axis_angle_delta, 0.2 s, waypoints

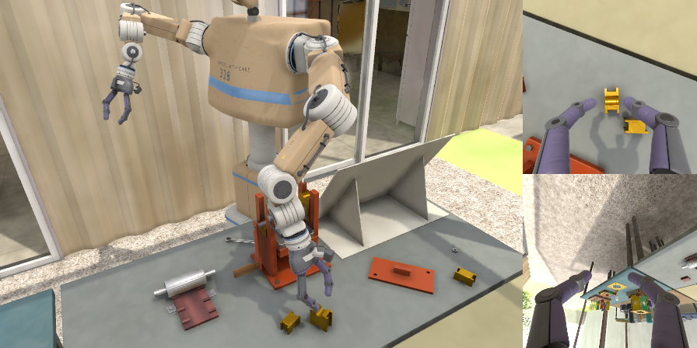R 400 -333 337, 53 7 -84, -24 97 -7, 54, tips 0 -35 146, 0 35 146. L 375 559 86, -4 42 -91, 99 11 0, 39, tips 0 28 145, 0 -28 146. Base. Camera 907 938 788, -60 -63 -49, -71 71 -5

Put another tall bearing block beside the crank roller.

right position: 0.0 0.0 0.0; rotation: -0.66 -0.74 -0.10 0.1; gripper: 5.4; thumb: 0.0 0.0 0.0; index: 0.0 0.1 0.0
left position: 0.3 -0.1 -2.0; rotation: 0.77 -0.32 -0.54 0.1; gripper: 3.9; thumb: 0.0 0.0 0.0; index: 0.0 0.0 0.0
